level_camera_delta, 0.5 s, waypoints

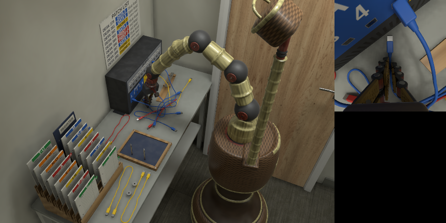R -125 1484 1562, -15 98 9, 85 8 53, 4. Camera 2308, 0 71 71, 100 0 0

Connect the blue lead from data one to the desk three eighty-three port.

R507501500500490500496
